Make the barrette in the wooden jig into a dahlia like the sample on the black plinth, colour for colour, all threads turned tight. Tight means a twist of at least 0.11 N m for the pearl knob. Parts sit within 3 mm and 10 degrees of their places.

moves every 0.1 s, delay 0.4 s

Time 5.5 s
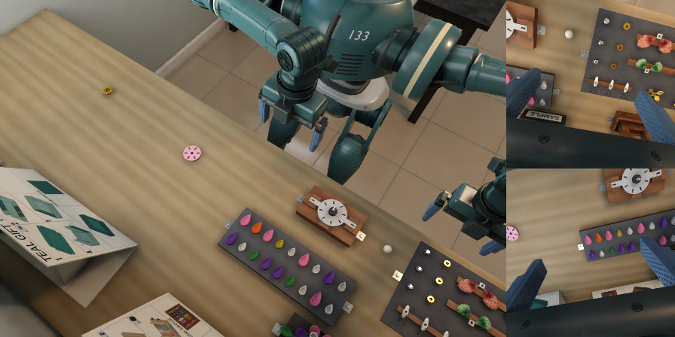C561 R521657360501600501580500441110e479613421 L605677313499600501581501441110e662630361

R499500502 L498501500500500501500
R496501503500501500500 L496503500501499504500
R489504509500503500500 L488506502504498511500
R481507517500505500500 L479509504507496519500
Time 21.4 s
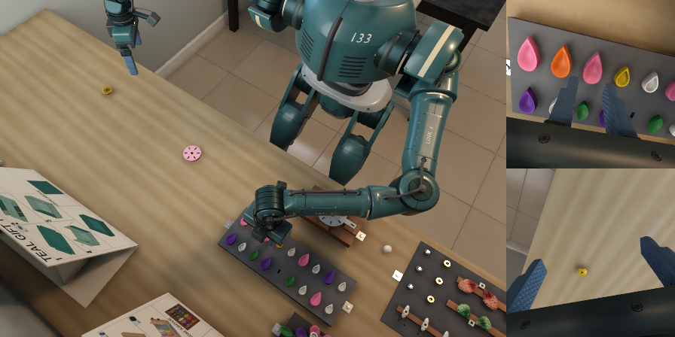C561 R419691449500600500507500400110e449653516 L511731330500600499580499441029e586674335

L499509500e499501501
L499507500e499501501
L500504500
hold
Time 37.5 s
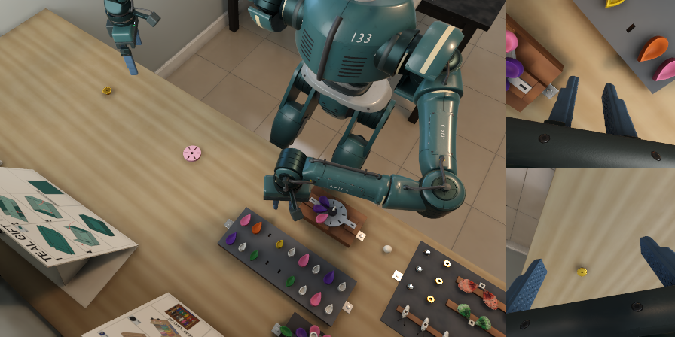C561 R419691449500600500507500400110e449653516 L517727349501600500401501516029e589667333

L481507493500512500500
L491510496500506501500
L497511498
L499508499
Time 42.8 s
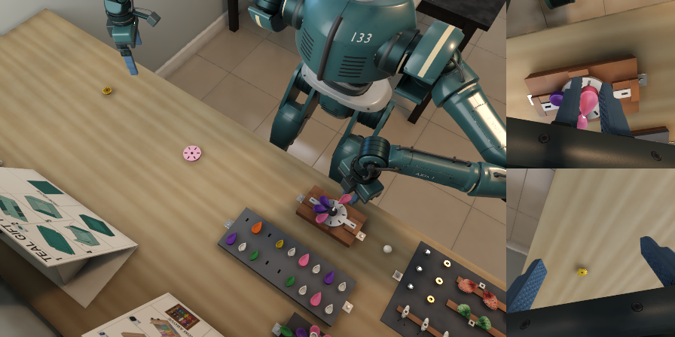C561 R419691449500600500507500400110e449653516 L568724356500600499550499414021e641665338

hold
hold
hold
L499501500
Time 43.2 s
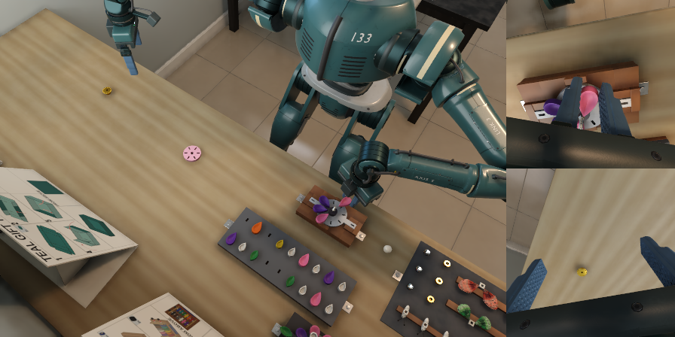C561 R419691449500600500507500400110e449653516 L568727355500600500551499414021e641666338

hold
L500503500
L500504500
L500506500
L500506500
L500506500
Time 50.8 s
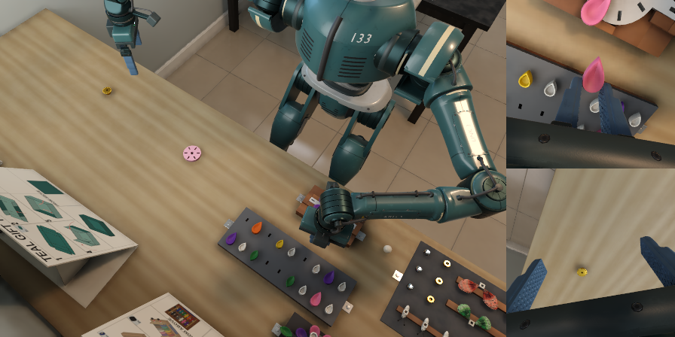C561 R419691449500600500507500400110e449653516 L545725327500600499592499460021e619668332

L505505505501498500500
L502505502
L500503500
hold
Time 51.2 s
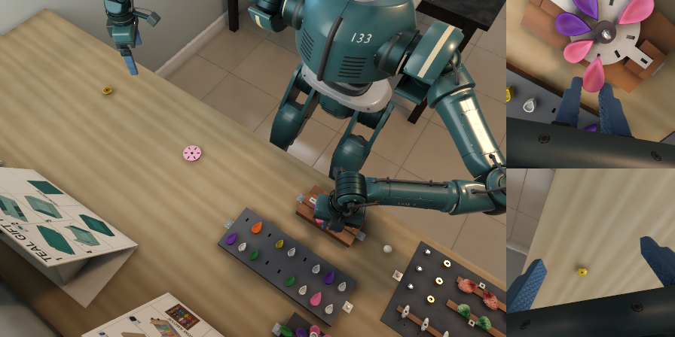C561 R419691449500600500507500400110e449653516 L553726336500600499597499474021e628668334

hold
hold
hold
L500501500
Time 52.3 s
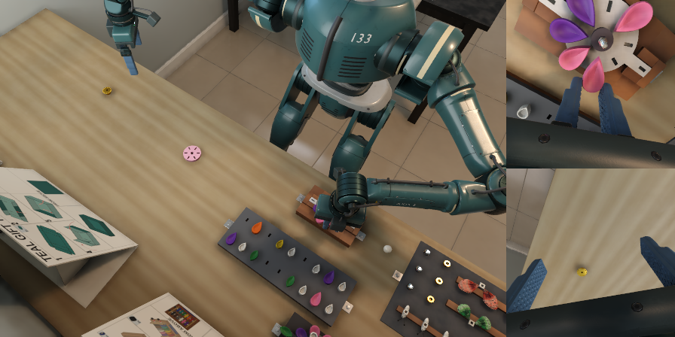C561 R419691449500600500507500400110e449653516 L554728336500600500597500475021e629669334

L500504500
L500503500
L500503500
L500503500
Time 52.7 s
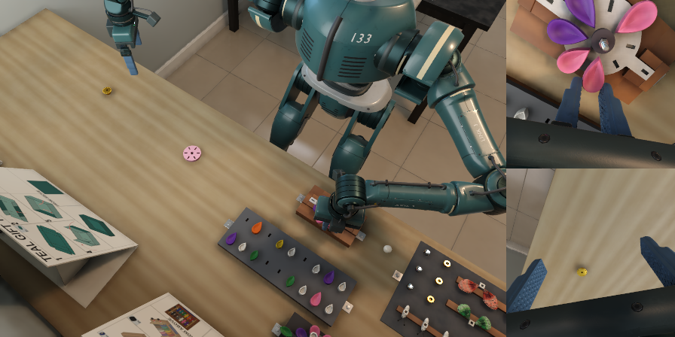C561 R419691449500600500507500400110e449653516 L554730336500600500597500475021e629670334

hold
L500501500500500500510
L500500500500500500505
hold
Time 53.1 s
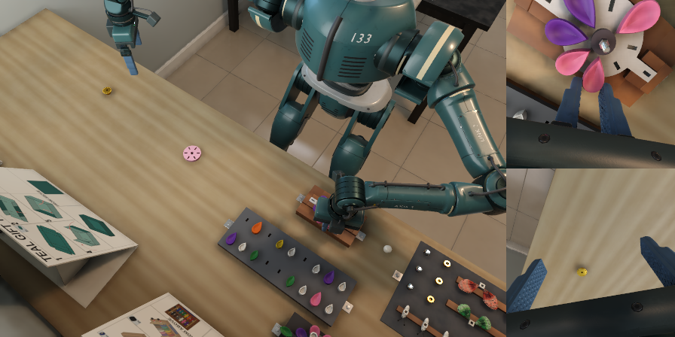C561 R419691449500600500507500400110e449653516 L554732336500600500597500475021e629671335

hold
hold
hold
L500497499
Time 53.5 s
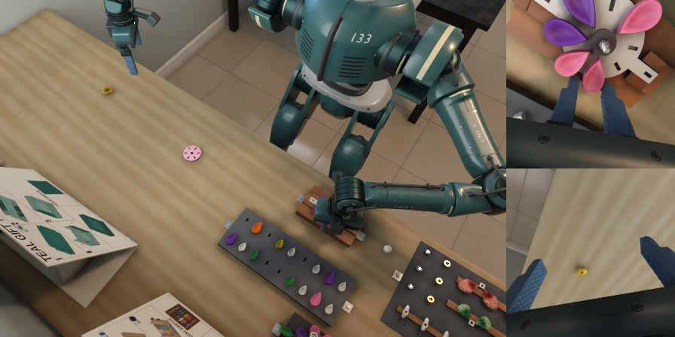C561 R419691449500600500507500400110e449653516 L554732336500600500597500475026e629671335

L500493499
L499489498
L499487495500501500500
L498490488500503500500
L497494481500506500503
L496498473500509500500
L495499467500511500500
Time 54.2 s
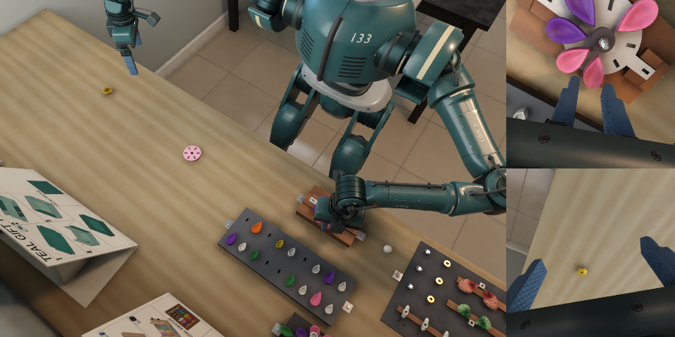C561 R419691449500600500507500400110e449653516 L554730336500600500597500475026e629670334

L494500464500512500500
L494500463499512500500e487494496
L495500463499512500500e486495496
L495500464499512500500
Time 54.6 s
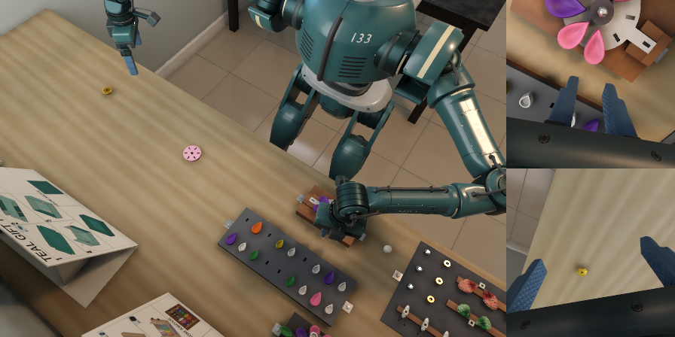C561 R419691449500600500507500400110e449653516 L552727327500600500594500466029e627669333

L496502469500510500500
L496503475500508500500
L498506485499505500500
L499509493499503500500
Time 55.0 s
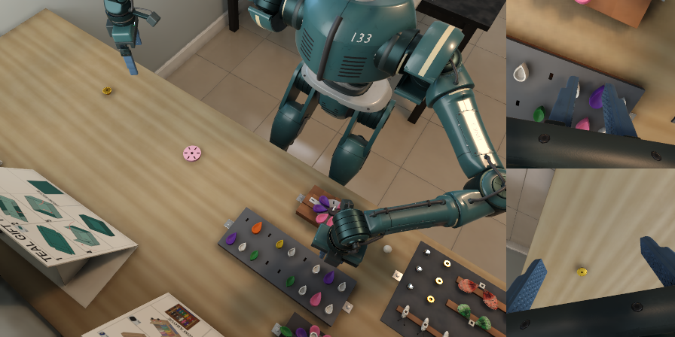C561 R419691449500600500507500400110e449653516 L550727312501600500587500450029e622667332

L500510498
L500507499
hold
L500501500
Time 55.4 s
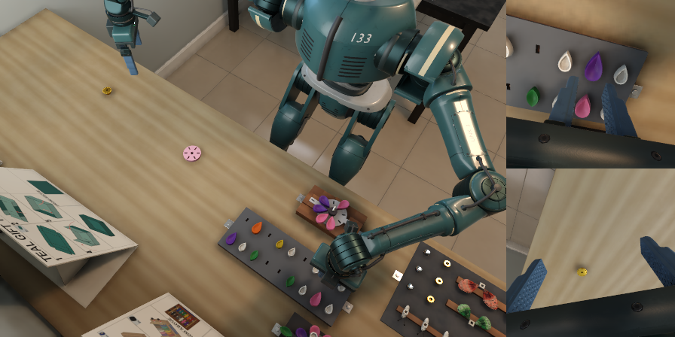C561 R419691449500600500507500400110e449653516 L549728303501600500581500442029e618668332

hold
hold
L500501500
L500503500
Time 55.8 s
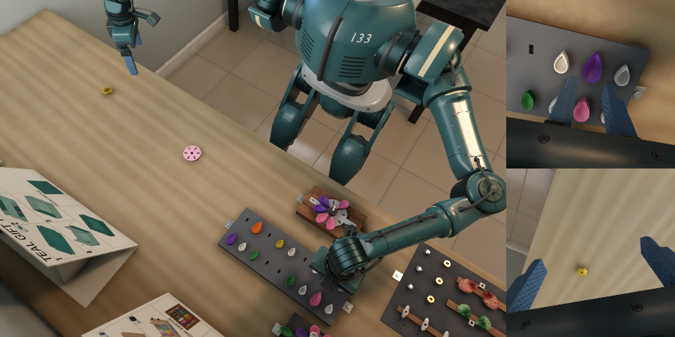C561 R419691449500600500507500400110e449653516 L549731302501600500581499441029e618669332

L500506501
L499508501
L499510501
L500510500
L501507500
L500504500
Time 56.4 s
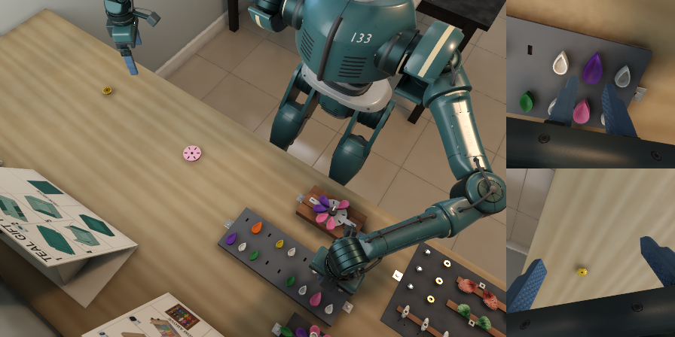C561 R419691449500600500507500400110e449653516 L549732303501600500581499441029e618669332

L500502500
hold
L500500499500500500488
hold
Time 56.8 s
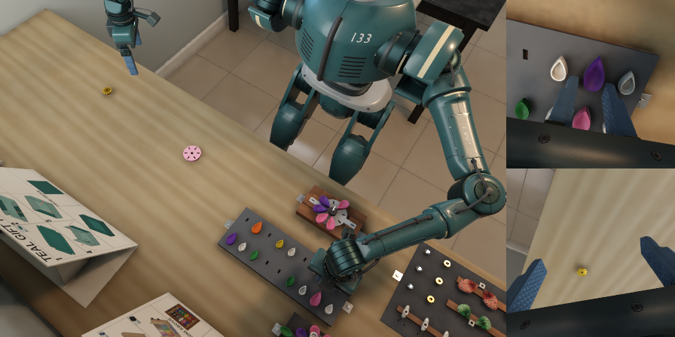C561 R419691449500600500507500400110e449653516 L549736303501600500581499441029e617671332

L500500500
hold
hold
L500500500500500500495
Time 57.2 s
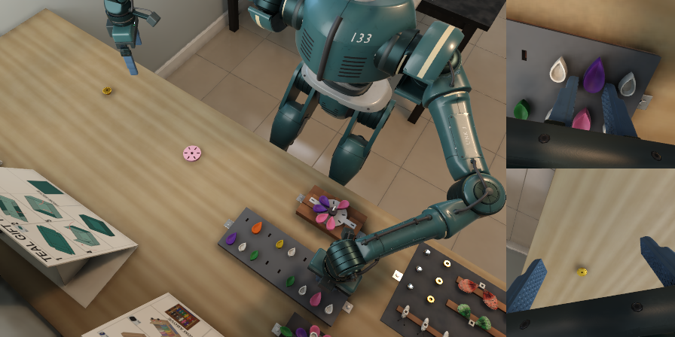C561 R419691449500600500507500400110e449653516 L549737303501600500581499441028e617671332

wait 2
L500497500
L500493500
L501486501500499500500
L502481504500497500500
L504479510500490500500
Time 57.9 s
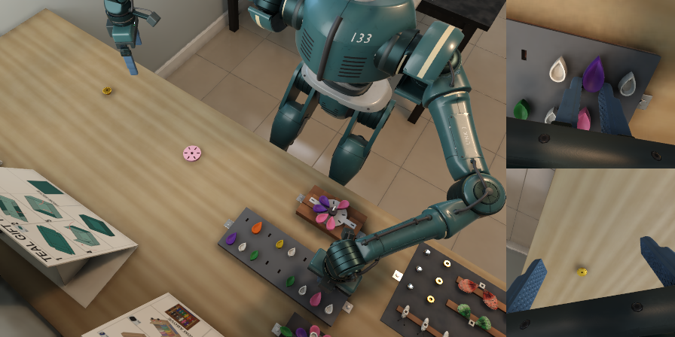C561 R419691449500600500507500400110e449653516 L549737303501600500581499441021e617671332

L507480518500483500500
L511486526500475500500e519491502
L514491533501470500500e522494504
L515497536501466500500
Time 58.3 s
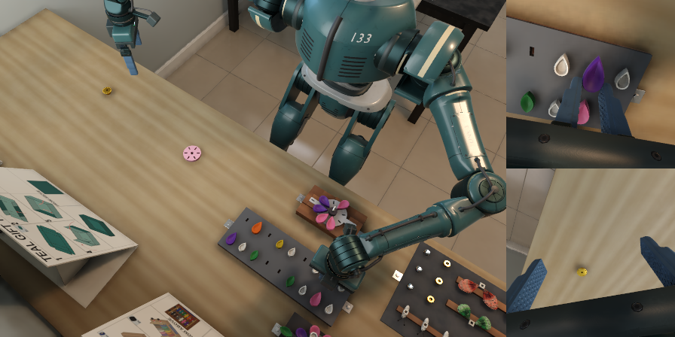C561 R419691449500600500507500400110e449653516 L549729305500600500584499446021e620669332

L516499537501465500500
L516501537500464500500
L515500537500465500500
L514500534501468500500
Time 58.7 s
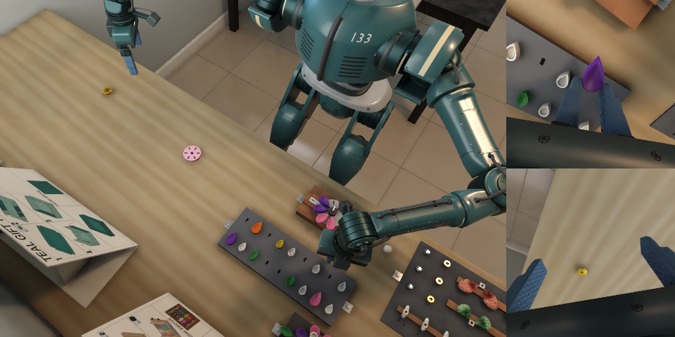C561 R419691449500600500507500400110e449653516 L555725317500600499599499484021e628667334

L512501529501472500500
L509502520501480500500
L505504512500488500500
L502505505
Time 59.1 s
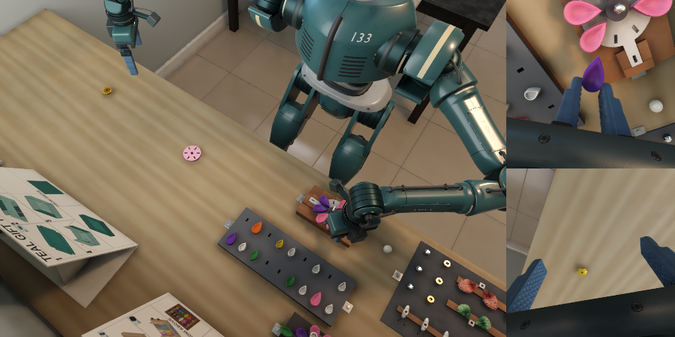C561 R419691449500600500507500400110e449653516 L561725332500600499595500532021e636667336

L500505502500498500500
L500503500
hold
hold
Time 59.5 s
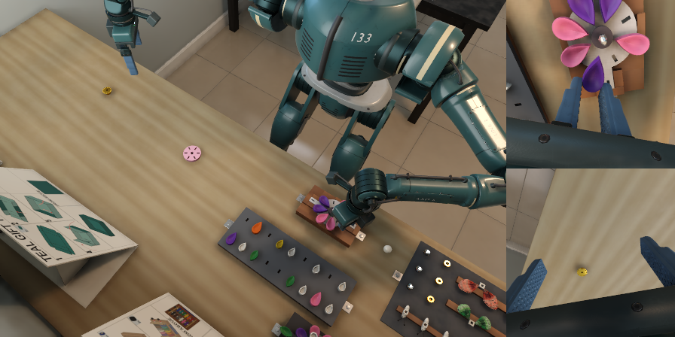C561 R419691449500600500507500400110e449653516 L563726338500600499586500550021e639668338

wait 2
L500501500
L500503500
L500505500
L500505500
L501506500
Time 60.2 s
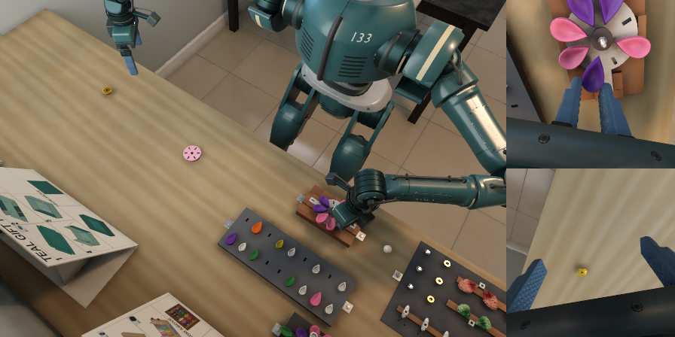C561 R419691449500600500507500400110e449653516 L563727338500600500586500551021e639668338

L501506500
L500505500
L500504500
L500504500
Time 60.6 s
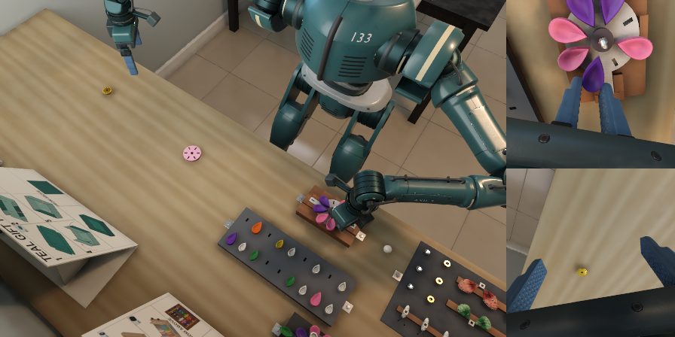C561 R419691449500600500507500400110e449653516 L563729338500600500586500551021e639669338

L500503499
L500503499e499497499
hold
L500501500
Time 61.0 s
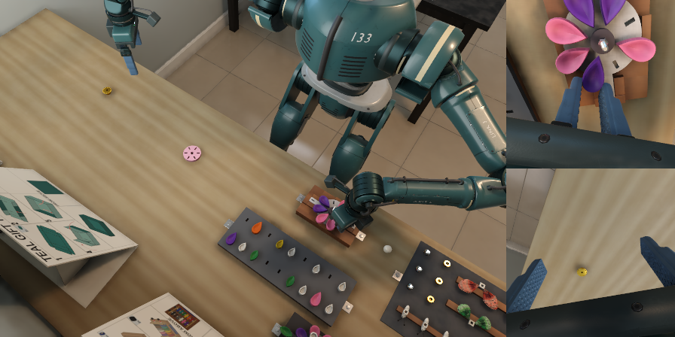C561 R419691449500600500507500400110e449653516 L564731338500600500586500551021e639670338

L500500500500500500510
L500500500500500500505
hold
hold
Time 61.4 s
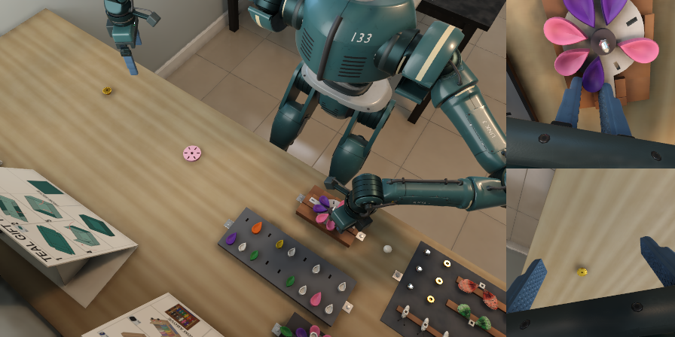C561 R419691449500600500507500400110e449653516 L564732338500600500586500551021e639669338

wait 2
L500497500
L500492499
L501484498
L500477496500502500500
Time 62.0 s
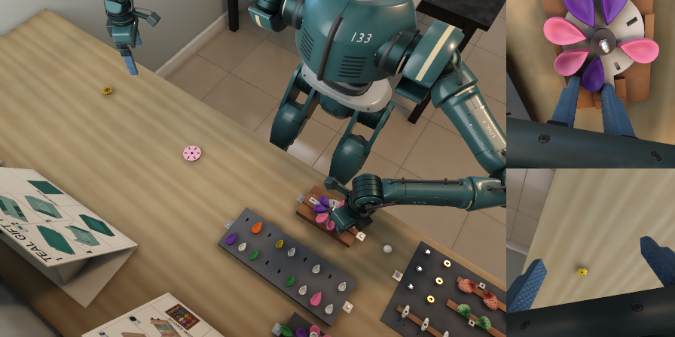C561 R419691449500600500507500400110e449653516 L564732338500600500586500551026e639669338

L496473490500507500500
L491472483500512500503
L485477472500519500500
L481483463500526500500
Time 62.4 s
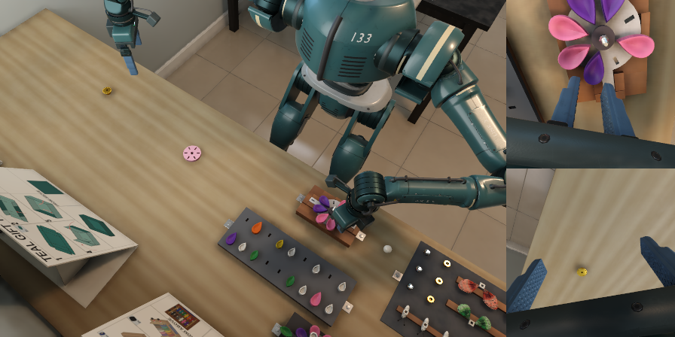C561 R419691449500600500507500400110e449653516 L564726337500600499587500550026e639667338

L478491457500530499500
L476496455500531499500
L476500454500532500500e466497491
L476501454500533501500e467497493
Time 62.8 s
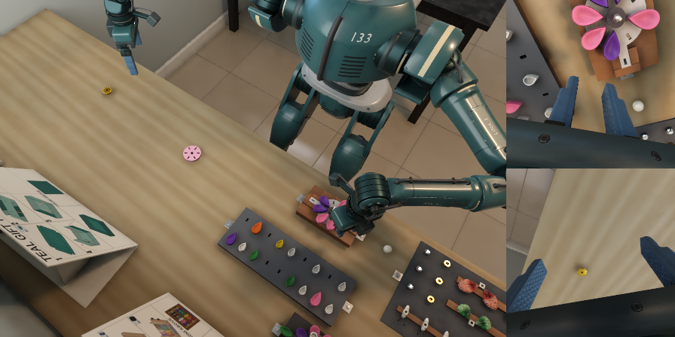C561 R419691449500600500507500400110e449653516 L559717328500600499595500531029e636665336

L476503454499532501500e464497494
L477505456499531500500
L481512462499526500500
L485518470499521500500
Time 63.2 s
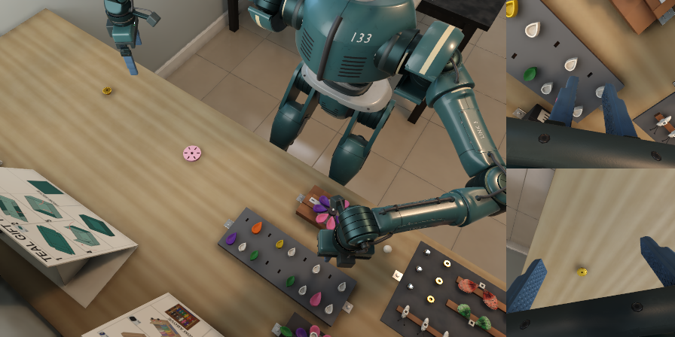C561 R419691449500600500507500400110e449653516 L550716310501600501599499487029e624664332

L491523481499513500500
L495523490499507500500
L498523496
L499521499
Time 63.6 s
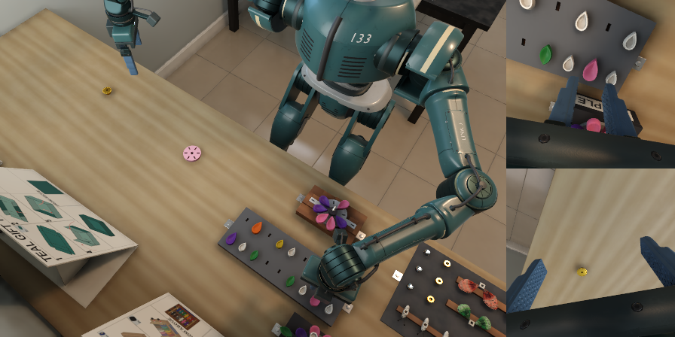C561 R419691449500600500507500400110e449653516 L541719293500600501586500449029e608664330

L500515500499500500500
L500509500
hold
L500501500
